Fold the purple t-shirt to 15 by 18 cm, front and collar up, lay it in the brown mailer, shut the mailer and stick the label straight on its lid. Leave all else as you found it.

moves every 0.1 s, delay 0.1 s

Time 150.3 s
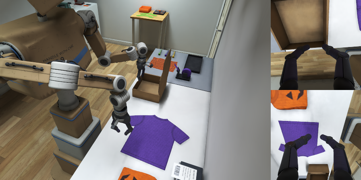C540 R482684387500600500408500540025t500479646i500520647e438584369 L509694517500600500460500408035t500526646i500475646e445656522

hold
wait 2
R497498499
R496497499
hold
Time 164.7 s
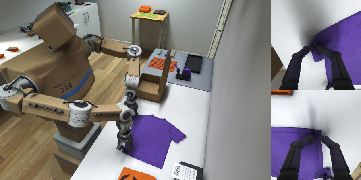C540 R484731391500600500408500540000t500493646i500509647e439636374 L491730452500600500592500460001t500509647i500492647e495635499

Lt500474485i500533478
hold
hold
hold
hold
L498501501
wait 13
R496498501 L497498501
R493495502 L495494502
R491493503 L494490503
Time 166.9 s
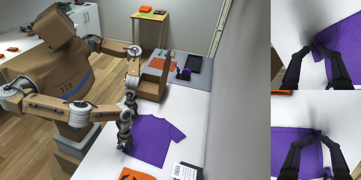C540 R484730391500600500408500540000t500493646i500509647e439636374 L491730452500600500592500460000t500508646i500491647e495635499

R490492503 L492488503
R488493504 L490489504
R487495504 L489490505
R486497505 L488491505
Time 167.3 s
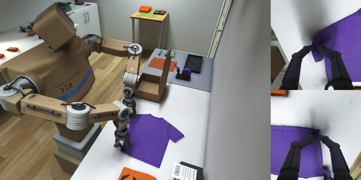C540 R480728393500600500408500540000t500493646i500509647e438634370 L488726454500600500592500460000t500508646i500491647e496633500

R486498505 L487493505e500493498
R487498505 L487495505e500492497
R489498504 L489496504e500494497
R492499503 L493498503e500497498
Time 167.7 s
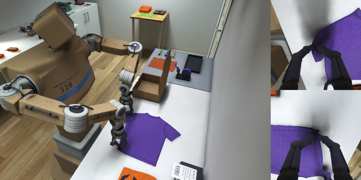C540 R475727395500600500408500540000t500493646i500509647e437633366 L483724456500600500592500460000t500508646i500491647e496630501

hold
hold
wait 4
L498498500
R495498501 L495498502
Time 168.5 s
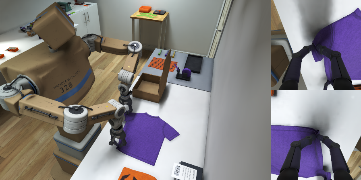C540 R474727395500600500408500540000t500493646i500509647e437634365 L482724456500600500592500460000t500508646i500491647e496629501

R491498503 L491497504
R487498505 L488497505
R485498506 L486497505
R483498507 L484497506e500496498
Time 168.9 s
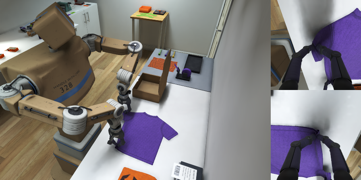C540 R472727397500600500408500540000t500493646i500509647e437634364 L479723458500600500592500460000t500508646i500491647e496629501

R483497507 L484496507e499491494
R483497507e499497497 L483496507e500493496
R482498507e500494498 L483496507
R481498508e501495500 L482496508
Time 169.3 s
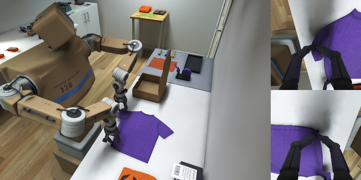C540 R465726400500600500408500540000t500493646i500509647e436634362 L473722460500600500592500460000t500508646i500491647e496627500

R482498507 L483496508
R484497506 L484497507
R485498506 L486497506
R487498505 L488497505
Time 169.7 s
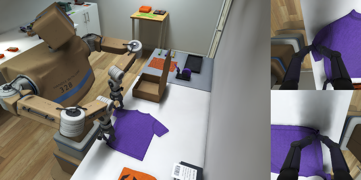C540 R458726403500600500408500540000t500493646i500509647e436633361 L466721463500600500592500460000t500508646i500491647e496627499

R489498505e501496501 L489497504
R493498503 L492498503
hold
hold
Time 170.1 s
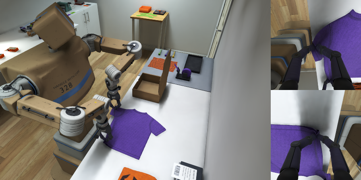C540 R454726404500600500408500540000t500493646i500509647e436632361 L462721465500600500592500460000t500508646i500491647e496627498

hold
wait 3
R499499501
hold
R499499500
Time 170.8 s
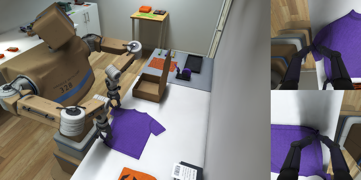C540 R454726405500600500408500540000t500493646i500509647e436632361 L462721465500600500592500460000t500508646i500491647e496627498

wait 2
L501496499e500494500
R499498500 L503493498e500487499
L504492497e500486499
R499498500 L505491497e500488501
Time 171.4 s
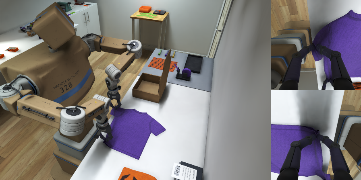C540 R454726405500600500408500540000t500493646i500509647e436632361 L463719465500600500592500460000t500508646i500491647e496625497

R500497500 L507491497e500489501
L507491497
R500498499 L508491496
R500498499 L509491495
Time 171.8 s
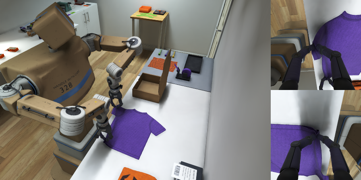C540 R454725405500600500408500540000t500493646i500509647e436631361 L466716463500600500592500460000t500508646i500491647e496620498

R500498499 L510492495
R501497499 L512492494
R502498499 L513493494
R503498498 L514493493
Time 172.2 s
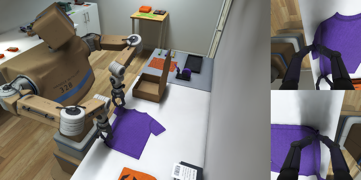C540 R455725404500600500408500540000t500493646i500509647e436631361 L471713461500600500591500460000t500508646i500491647e496617500

R503498498 L515494493500500499500
R503497498 L515494493
R503498498 L516496493
R504499498 L516498492
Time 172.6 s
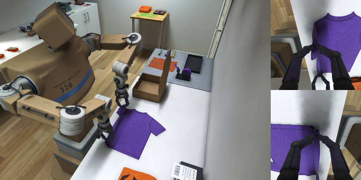C540 R457725403500600500408500540000t500493646i500509647e436631361 L478711458500600500591500460000t500508646i500491647e496615500

R504499498 L516501492
R503499498 L515503493
R503499498 L515505493
R503499498 L514506493
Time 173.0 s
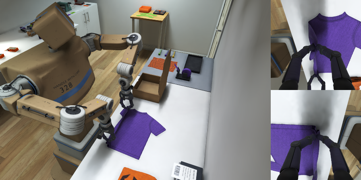C540 R459725403500600500408500540000t500493646i500509647e436630361 L485712455500600500592500460000t500508646i500491647e496616500

R503499498 L513507494
R503500498 L512507495
R502500499 L510507495
R501500499 L508507496
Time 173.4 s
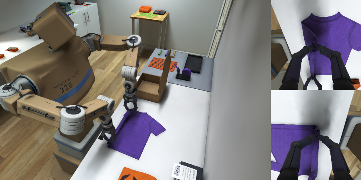C540 R461725402500600500408500540000t500493646i500509647e436630361 L491715453500600500592500460000t500508646i500491647e496618498

R501500499 L507506497
R501501498 L507506497
R501501499 L505506497
R501500499 L504506497
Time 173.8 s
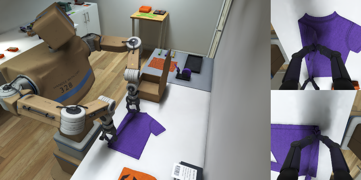C540 R462726401500600500408500540000t500493646i500509647e436631362 L495719451500600500592500460000t500508646i500491647e495621497

hold
L500500500
hold
hold
R500500499 L501501500
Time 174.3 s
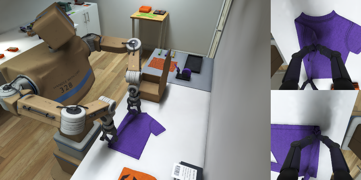C540 R462726401500600500408500540000t500493646i500509647e436631362 L496721450500600500592500460000t500508646i500491647e495622496

R500501499 L503504499
R500502499500501499500 L504507498
R500502500 L505508497
R500502500 L505508497
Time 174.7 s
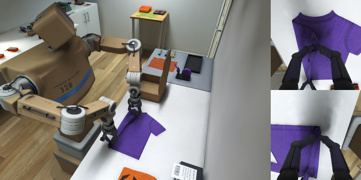C540 R463727401500600500409500541000t500493646i500509647e436631362 L498723450500600500592500460000t500508646i500491647e495623495

R500502500 L504508498
R500502500 L502508499
R499501500 L501507499
R499500500 L501503499
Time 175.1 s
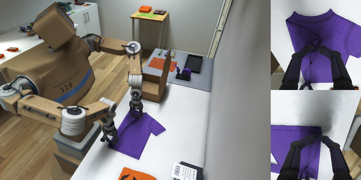C540 R463728401501600500409500541000t500493646i500509647e436632362 L500727449500600500591500460000t500508646i500491647e494626493

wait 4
Lt500476486i500533479
R499498499t500514491i500477486 L500498500t500485491i500522486
R500498499499499500500t500496498i500499496 Lt500504498i500501497
R500497499t500483500i500515499 L500498499t500517500i500485500
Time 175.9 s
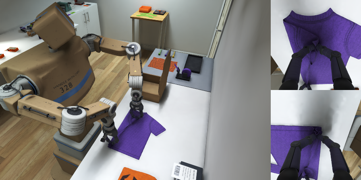C540 R463728401501600500409501541000t500492646i500509647e436632362 L500728449500600500592500460000t500508646i500491647e494627493

R500497500500499501500t500480501i500519501 L500497499t500520501i500481501
R500497500i500518502 L501496499499500501500t500516501i500482502
R500497500t500494500i500508501 Lt500506500i500492500
R500497499 L500497500500499500500i500498500
